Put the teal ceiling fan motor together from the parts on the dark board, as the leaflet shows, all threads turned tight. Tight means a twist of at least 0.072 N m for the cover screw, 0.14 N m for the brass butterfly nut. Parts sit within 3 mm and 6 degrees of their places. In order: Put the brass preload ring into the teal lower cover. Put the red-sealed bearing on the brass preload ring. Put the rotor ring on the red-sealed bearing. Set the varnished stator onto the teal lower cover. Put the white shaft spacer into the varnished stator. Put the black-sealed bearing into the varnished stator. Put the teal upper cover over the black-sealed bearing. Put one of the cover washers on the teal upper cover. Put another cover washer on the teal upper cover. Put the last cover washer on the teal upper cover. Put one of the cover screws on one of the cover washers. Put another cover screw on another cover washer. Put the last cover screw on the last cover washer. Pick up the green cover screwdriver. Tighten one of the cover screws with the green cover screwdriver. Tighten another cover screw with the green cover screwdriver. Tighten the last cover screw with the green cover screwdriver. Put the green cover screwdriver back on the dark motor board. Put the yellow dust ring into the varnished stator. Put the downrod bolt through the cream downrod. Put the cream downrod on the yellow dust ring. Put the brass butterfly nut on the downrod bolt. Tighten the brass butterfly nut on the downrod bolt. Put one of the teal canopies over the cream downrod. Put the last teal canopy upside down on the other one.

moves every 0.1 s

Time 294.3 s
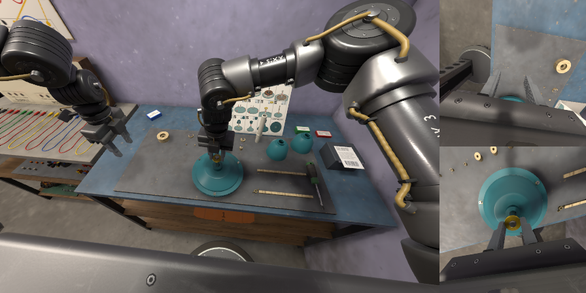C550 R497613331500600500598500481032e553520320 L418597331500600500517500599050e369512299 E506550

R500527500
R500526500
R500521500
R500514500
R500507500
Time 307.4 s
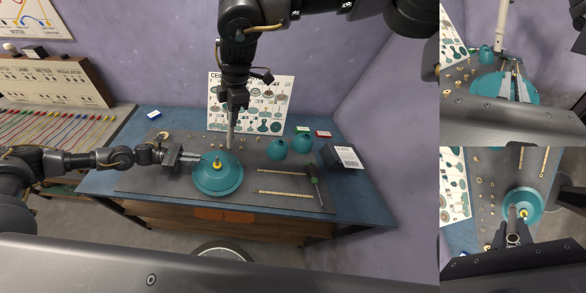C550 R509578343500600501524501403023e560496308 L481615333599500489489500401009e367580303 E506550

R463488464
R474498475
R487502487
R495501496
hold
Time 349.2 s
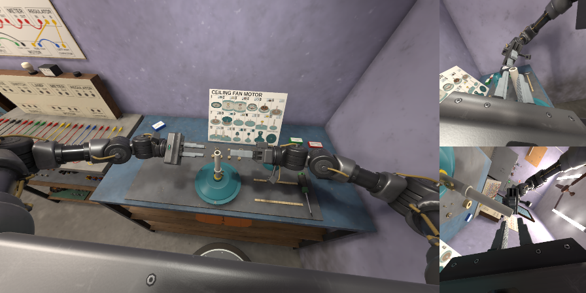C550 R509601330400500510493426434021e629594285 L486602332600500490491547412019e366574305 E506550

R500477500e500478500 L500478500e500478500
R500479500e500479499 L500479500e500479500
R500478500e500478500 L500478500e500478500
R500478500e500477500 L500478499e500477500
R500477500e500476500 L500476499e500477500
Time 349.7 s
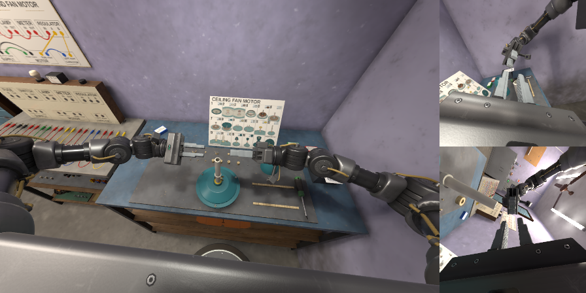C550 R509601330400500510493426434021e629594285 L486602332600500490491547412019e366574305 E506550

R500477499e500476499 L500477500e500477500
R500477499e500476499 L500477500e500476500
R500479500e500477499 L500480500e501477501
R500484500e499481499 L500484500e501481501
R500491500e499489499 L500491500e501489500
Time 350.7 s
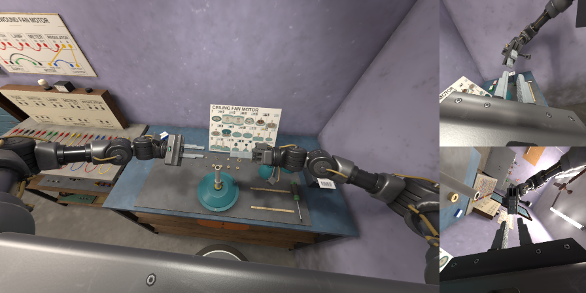C550 R509603330400500510493426434021e629594284 L486604332600501490491547412019e366575305 E506550

R506504502509503496540 L495501501490497504500
R512509506519506491540 L490503502480494510500
R519514510530509486540 L483505504469491516500
R523517513537511482540 L480505503463490520500
R526519515542513480540e516491485 L477507504458488523500e487470492
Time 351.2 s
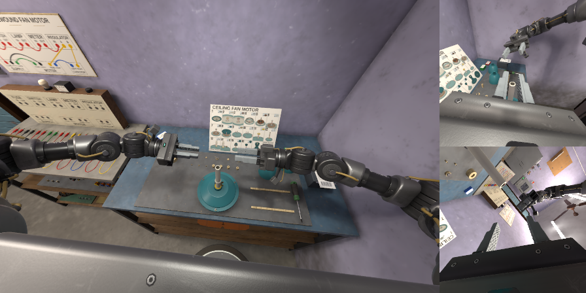C550 R516609334404513525472462412065e634591281 L479606333598520498497505400019e362569301 E506550

R527519516542513479540 L476507503457488523500e491469496
R528519515541511476538 L476507503457488523500
R528519515538508473500 L476507502457487523500
R528520514536506470500 L476506503460481522500
R528520515535506467500 L475507504463475521500
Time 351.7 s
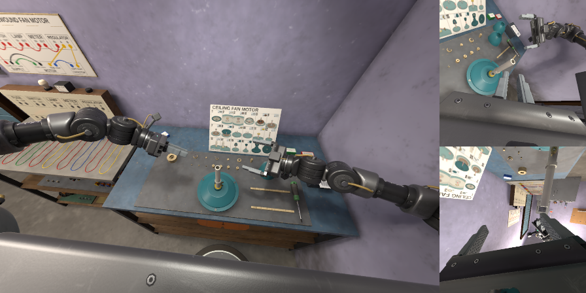C550 R529619342418526551460537417110e639589274 L467609335585553495531444423019e359557300 E506550

R528519514535506466500 L474507504467470521500
R528518514534506465500 L474506503468468522500
R529519513531504463500e502503493 L474506503469467522500e506478508
R529519513527502461500 L475506503469467522500
R530519514524500458500 L475506503470467522500
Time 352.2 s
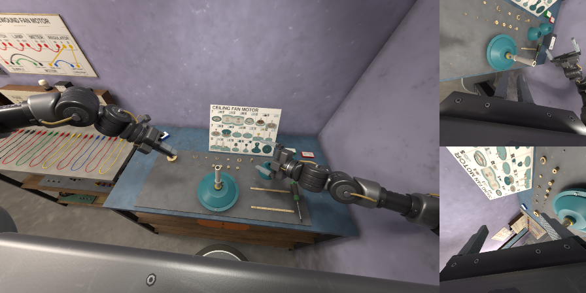C550 R542627348440536571491586449110e641590271 L456612337564577501575437480019e360548302 E506550

R530520514521500457500 L474505503472465521500
R533521515520500455500 L473505503477461520500
R537523516518499455500 L473505504484458519500
R544528518515498455500e498506498 L473504504488456520500e513482512
R551532521512498457500e499504499 L473503504490455520500e517480515
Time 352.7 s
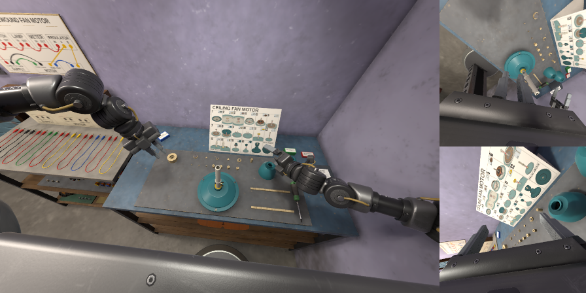C550 R562639356472546585562576480110e640594270 L441615339531595504576472558019e366541308 E506550

R554534522508498461500 L474503503490455520500e523478518
R556535523505498464500 L475504502489456520500e526471519
R555535522503498466500 L478503502491462517500e529466517
R554534522503498468500 L482502501493470513500e525468512
R553533521503498468500 L489500500496482508500e516480507
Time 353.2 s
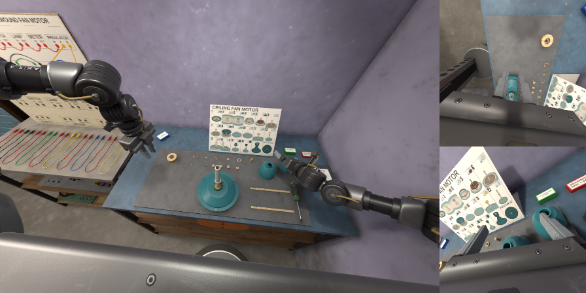C550 R588656367497548588595530487110e638594270 L430616339502600501530499595019e376527314 E506550

R550532520503499469500 L495500499
R539530516502499476500
R525526510501499484500
R512517505
R504507501
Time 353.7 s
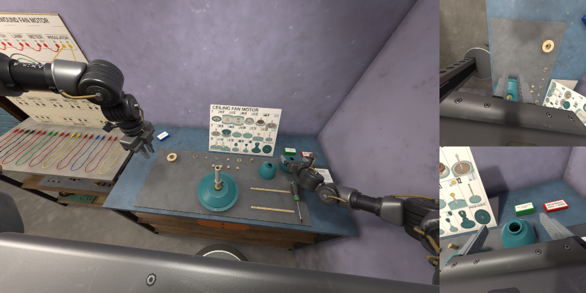C550 R602668373509545589599501490110e634599273 L430616339500600500527500596019e378525315 E506550

hold
hold
hold
hold
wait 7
R500508503500500499500
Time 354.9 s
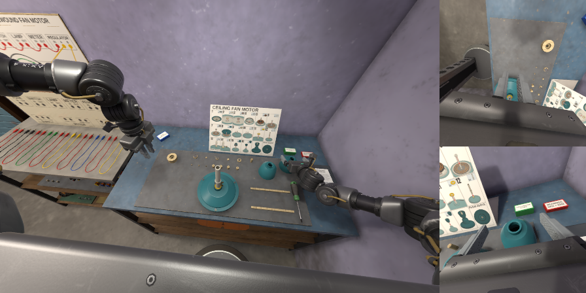C550 R602668373509545589599501489110e634599273 L430616339500600500528500596019e378525315 E506550

R501517506
R500524507
R500526506
R500525503
R501522501
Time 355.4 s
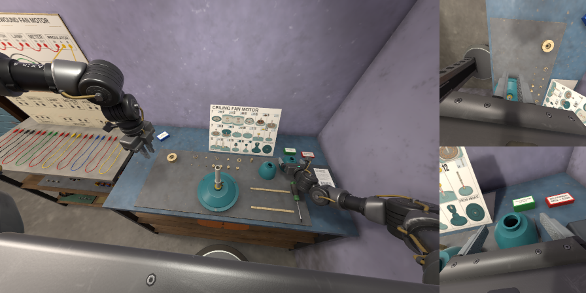C550 R603679375509545589599500490110e627606276 L430616339500600500528500596019e378525315 E506550

R500513500
hold
hold
hold
R501500500500500500495
hold
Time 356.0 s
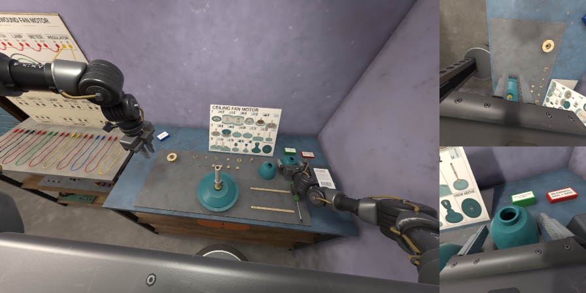C550 R603682375509545589599500490110e625608276 L430616339500600500528500596019e378525315 E506550

hold
R500499499500500500495
hold
R500500500500500500495
hold
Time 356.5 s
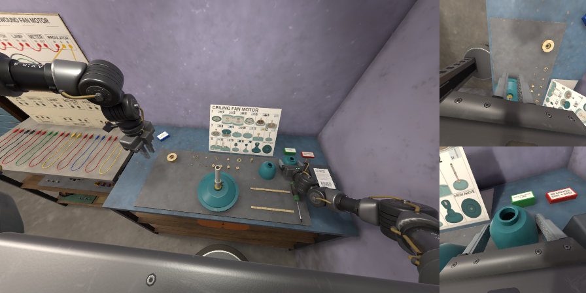C550 R603682375509545589599500490095e625608276 L430616339500600500528500596019e378525315 E506550

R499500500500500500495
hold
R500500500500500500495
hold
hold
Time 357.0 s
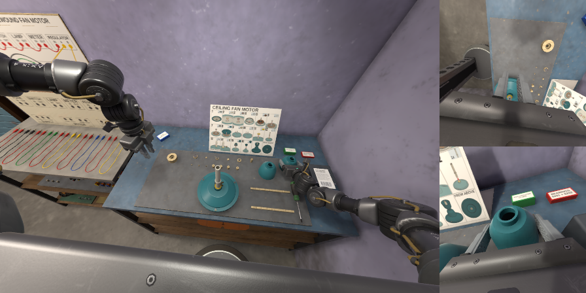C550 R603682375509545589599500490089e625608276 L430616339500600500528500596019e378525315 E506550

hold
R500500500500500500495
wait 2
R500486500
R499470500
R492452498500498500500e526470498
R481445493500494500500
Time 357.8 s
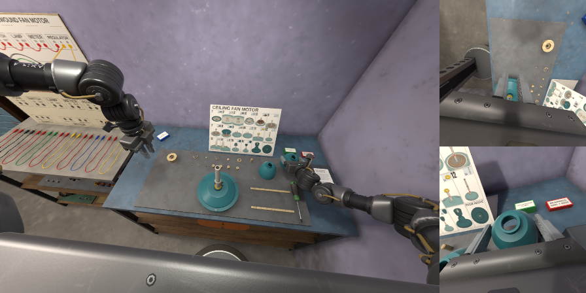C550 R601669375508545589600500491090e630602275 L430616339500600500528500596019e378525315 E506550

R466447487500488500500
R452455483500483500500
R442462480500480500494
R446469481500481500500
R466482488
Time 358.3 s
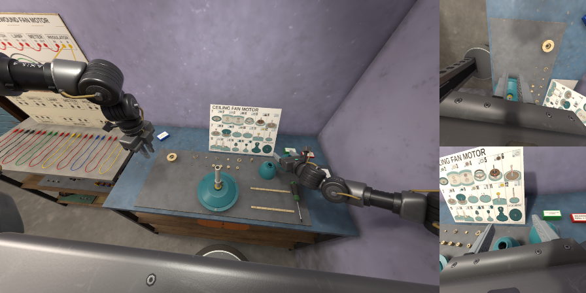C550 R579650367485545588598499517080e639591274 L430616339500600500528500596019e378525315 E506550

hold
hold
hold
R508507503500502500530
R517515507500503500500
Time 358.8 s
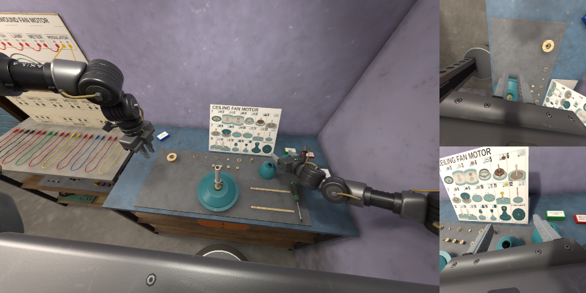C550 R579651367485545588598500517091e639591274 L430616339500600500528500596019e378525315 E506550

R528525512500506500500
R536531516500507500500
R540535517500508500500
R541535517500508500500
R533530514500507500500
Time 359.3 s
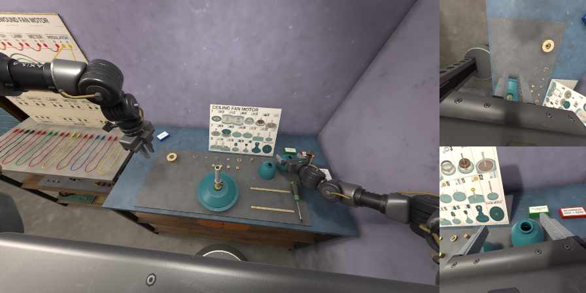C550 R596666375495545589600500506110e635596274 L430616339500600500528500596019e378525315 E506550

R526522510500505500500
R514512505500503500500
R506504502
hold
hold
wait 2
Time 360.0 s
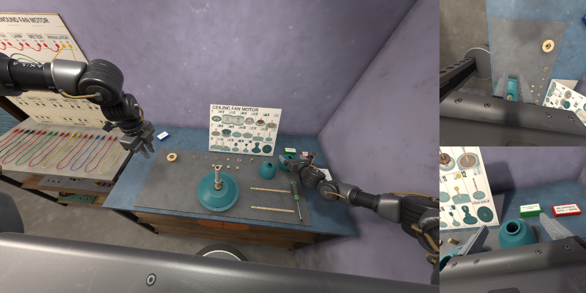C550 R601670377498545589600500502110e633599275 L430616339500600500528500596019e378525315 E506550

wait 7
R499509503
R499517505
R498524506
R500525505
R499524502
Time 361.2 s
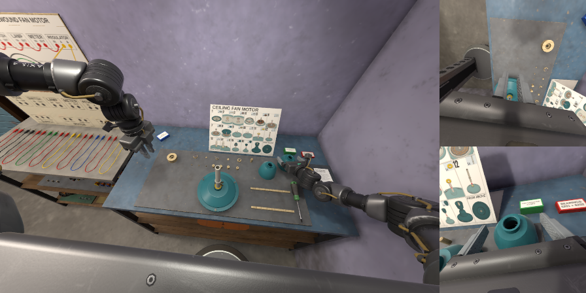C550 R601677379498545589600500503110e628604277 L430616339500600500528500596019e378525315 E506550

R500522500
R500514499
hold
hold
hold
R500500500500500500495
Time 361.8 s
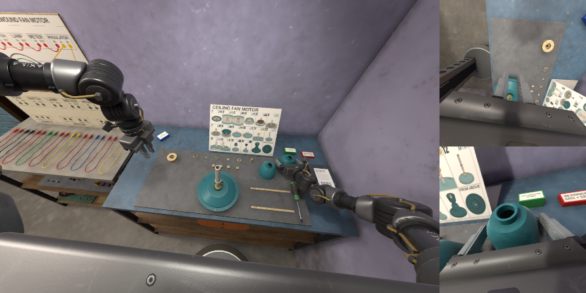C550 R601684379498545589600500503110e624608277 L430616339500600500528500596019e378525315 E506550

hold
hold
R500499500500500500495
hold
R500500500500500500495
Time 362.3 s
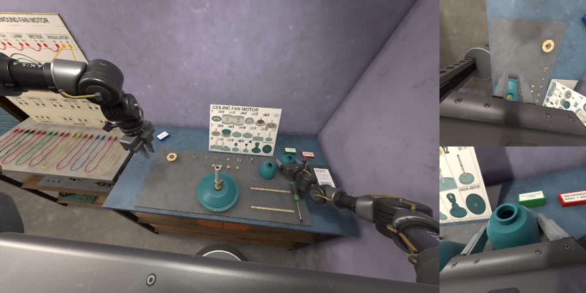C550 R601684379498545589600500503101e624608277 L430616339500600500528500596019e378525315 E506550

hold
R500500500500500500495
hold
R500499500500500500495
hold
R500500500500500500495
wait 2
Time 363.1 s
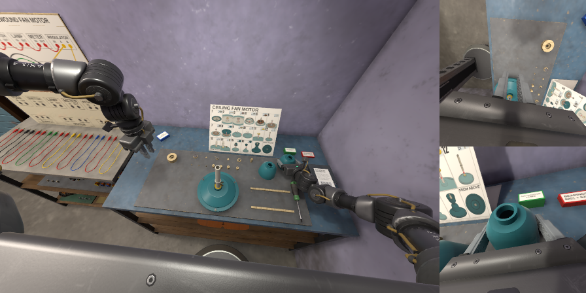C550 R601684379498545589600500503091e624608277 L430616339500600500528500596019e378525315 E506550

hold
R500485499
R498470499e519478500
R492452497500497500500
R481445493500494500500
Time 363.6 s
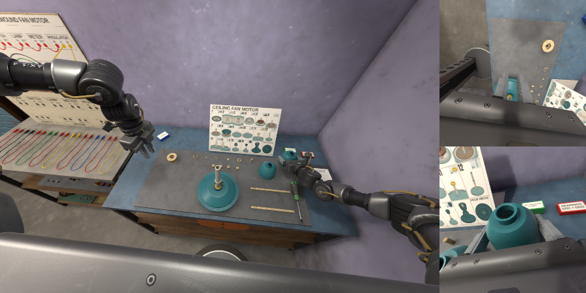C550 R599672378496545589600500504091e629602277 L430616339500600500528500596019e378525315 E506550

R466446486500489500500
R452453481500485500500
R444462478500482500500
R440465477500481501500
R439468476500481501500
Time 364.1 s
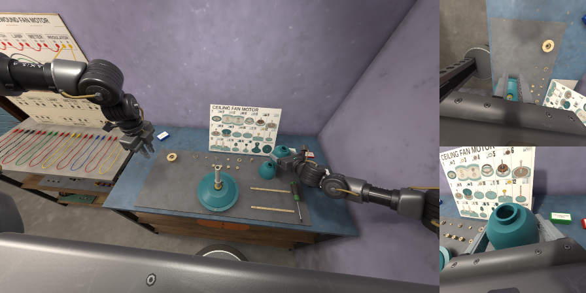C550 R575651369474545585596500529091e638590275 L430616339500600500528500596019e378525315 E506550

R439467475500481500500
R439467475500481500500e500485512
R439466475500480500500
R439467475500480501500
R439467474500480500500
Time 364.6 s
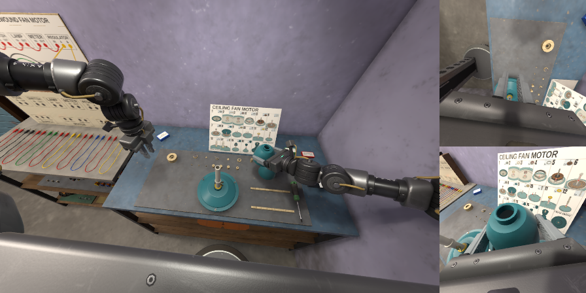C550 R546635357449545573582500558091e638584280 L430616339500600500528500596019e378525315 E506550

R439467474500481500500
R440467474500481500500e485484528
R440467473499481500500e480482532
R441467473499481500500e479480533
R441467473500481500500e473480535
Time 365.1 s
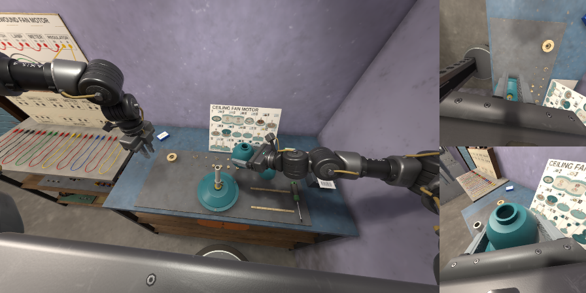C550 R520621345431546556563500578091e630577293 L430616339500600500528500596019e378525315 E506550

R441467473500481500500e469478536
R441470472500481500500e464478536
R445479474500482500500e463484532
R461507481500487500500e472507518
R481536491e484530502
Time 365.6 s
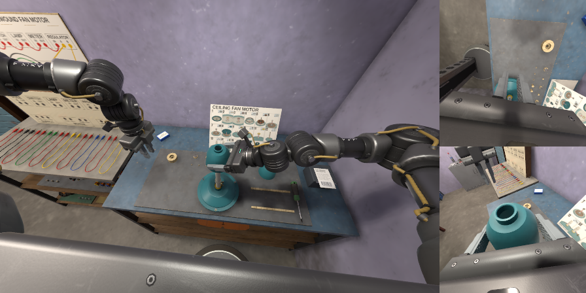C550 R493613333417546533537500593091e615570309 L430616339501600500528500596019e379525315 E506550

R496553497
R502553499500500501500
R503546500
R501538500
R499523500
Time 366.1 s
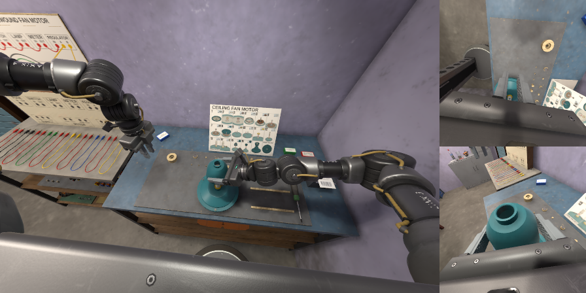C550 R493636333417545532536500593091e612588303 L430616339500600500528500596019e378525315 E506550

R499510500
hold
hold
hold
hold
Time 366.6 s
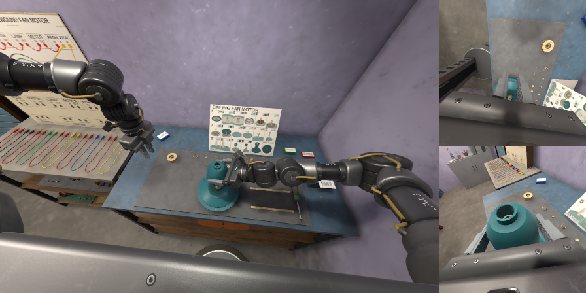C550 R493637333417545532536500593091e612590303 L430616339500600500528500596019e378525315 E506550

hold
hold
hold
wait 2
R501503500
R501506499
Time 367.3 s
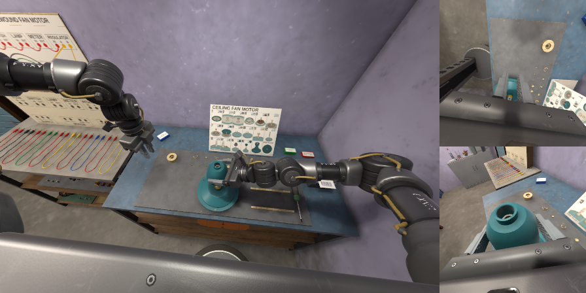C550 R493637333417545532536500593091e612590303 L430616339500600500528500596019e378525315 E506550

R501508499
R501507499
hold
R500502500
hold
hold
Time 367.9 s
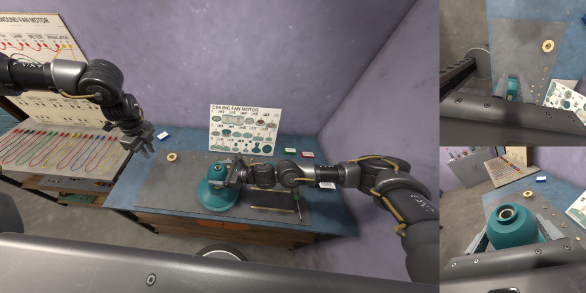C550 R493640333417545532536500593091e612592302 L430616339500600500528500596019e378525315 E506550

hold
R500513499
R500527499e495513495
R500540499
R500544500
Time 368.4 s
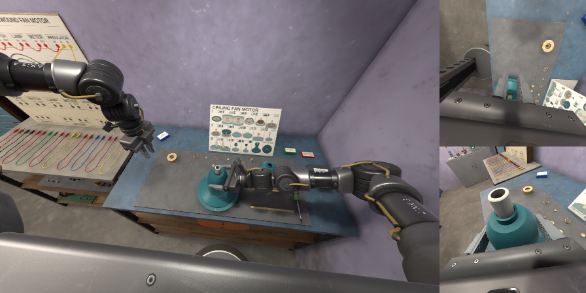C550 R493651332417545532536500593091e610596300 L430616339500600500528500596019e378525315 E506550

R500545500
R501540500
R501530500
R500520500
R500510500
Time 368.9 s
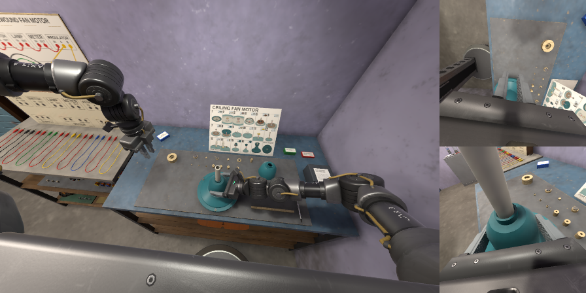C550 R493666333417545532536500593091e606606296 L430616339500600500528500596019e378525315 E506550

hold
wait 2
R500501499500500500519
hold
hold
R500500500
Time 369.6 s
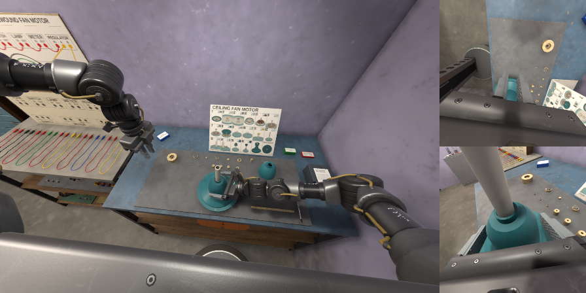C550 R493667332417545532536500593110e605607295 L430616339500600500528500596019e378525315 E506550

hold
hold
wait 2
R511494496
R523487492
R535477490500501500500
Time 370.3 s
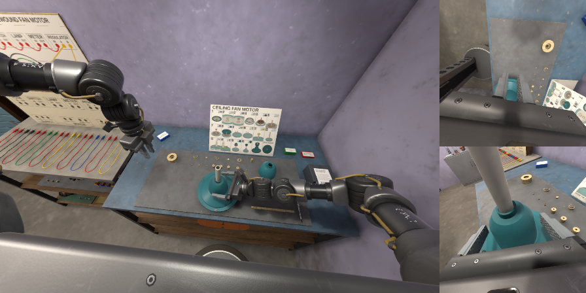C550 R499664330417545532536500593110e610605294 L430616339501600500528500596019e379525315 E506550

R541473493500503500500
R549481508502511501500e538485479
R555495524503519503500e532497472
R559505534503524504500e525505469
R561507537503526504500e520508470
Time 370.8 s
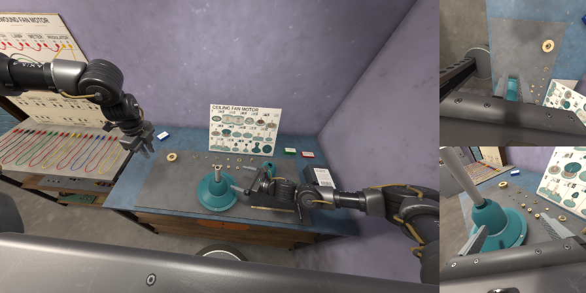C550 R524658339427541554559499581110e626600283 L430616339500600500528500596019e378525315 E506550

R561507537504526503500
R561507536504526503500
R562506536504526503500
R563506535503526503500
R562508534503526503500
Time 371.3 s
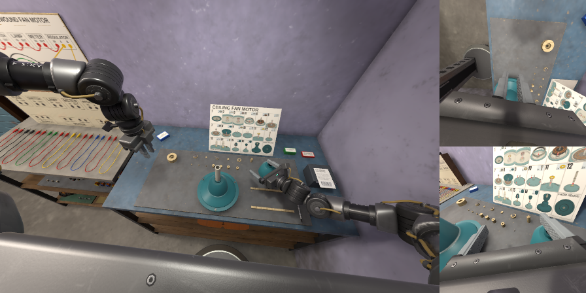C550 R553661356454535582587499549110e631604272 L430616339500600500528500596019e378525315 E506550

R559510532503525503500e495512492
R543518523503519502500e489514497
R525522514502511501500
R509518505501505500500
R503509502
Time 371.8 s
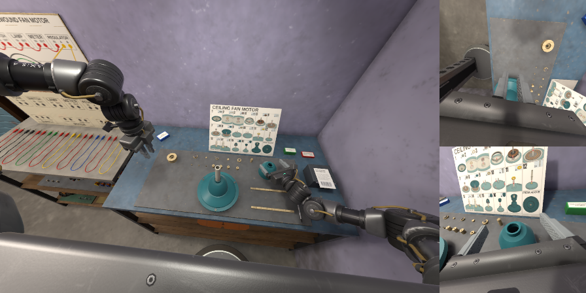C550 R569669364473531591596500528110e628609270 L430616339500600500528500596019e378525315 E506550

hold
hold
hold
hold
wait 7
R499508503
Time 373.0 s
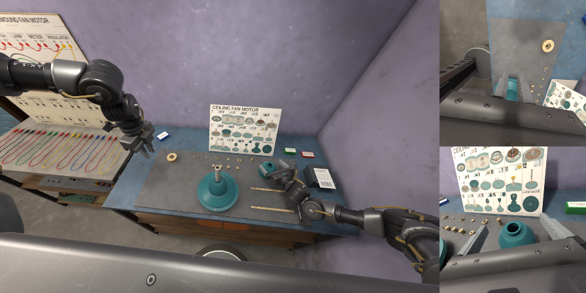C550 R569670364473531591596500528110e627610270 L430616339500600500528500596019e378525315 E506550

R498517505
R497524506
R498525504
R499524502
R500521500
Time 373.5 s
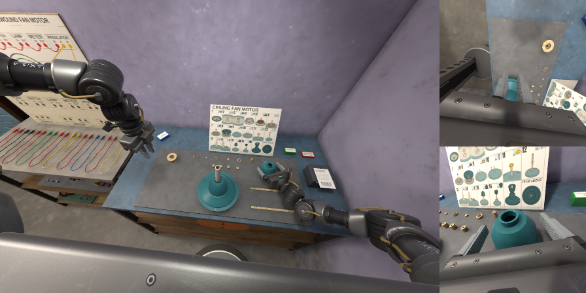C550 R568681366473531591596500528110e620616271 L430616339500600500528500596019e378525315 E506550

R500514500
R500506500
hold
hold
hold
R500500500500500500495
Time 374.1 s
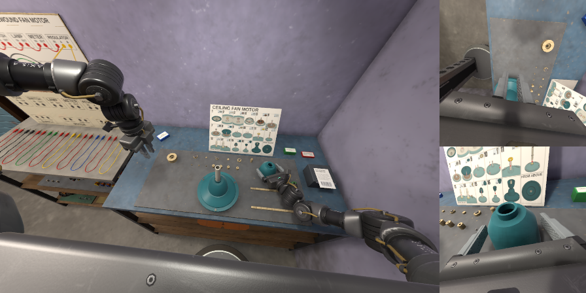C550 R568683366473531591596500528110e618618271 L430616339500600500528500596019e378525315 E506550

hold
R500500500500500500495
R500500500500500500495
hold
R500499500500500500495
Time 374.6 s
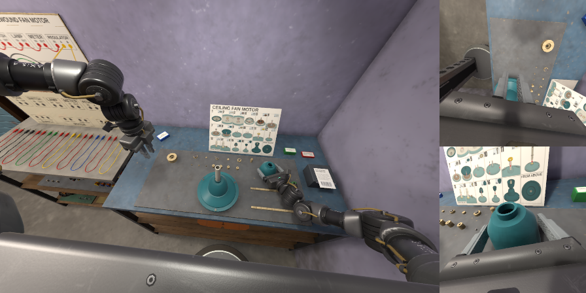C550 R568683366473531591596500528095e618618271 L430616339500600500528500596019e378525315 E506550

hold
R500500500500500500495
hold
R500500499500500500495
hold
R500500500500500500495
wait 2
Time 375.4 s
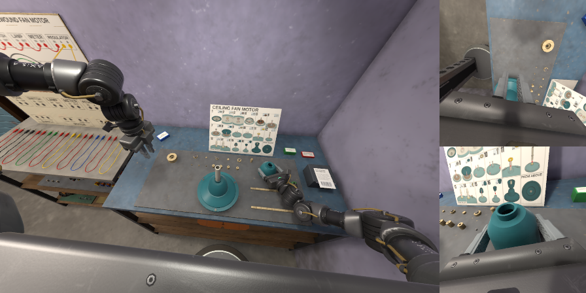C550 R568683366473531591596500528091e618618271 L430616339500600500528500596019e378525315 E506550

R500486500
R500470500
R501451501
R500440500500500502500
R495433498498499507500e532465501
